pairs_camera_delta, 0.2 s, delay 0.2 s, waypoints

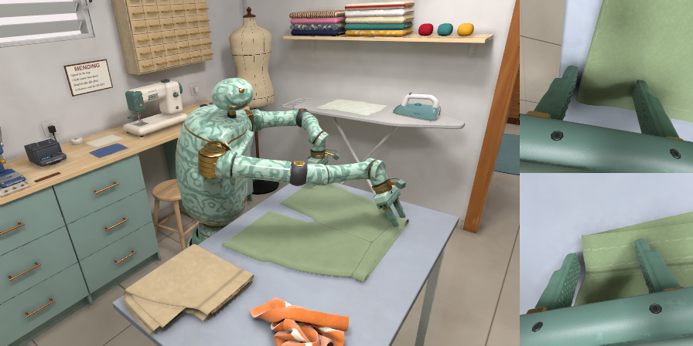R 519 172 1335, 46 88 6, -63 37 -68, 60. L 269 33 1662, 5 90 43, -62 37 -69, 60. Base. Camera 1598, -5 -90 -43

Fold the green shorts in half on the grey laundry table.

R: position x=+0 y=+4 z=+0 rotation rx=-0.3 ry=-0.1 rz=+0.0 grip=-7 | L: position x=+0 y=+2 z=+1 rotation rx=-0.2 ry=-0.5 rz=-0.1 grip=-7 | base forward=+0 left=+1 turn_left=+0.0
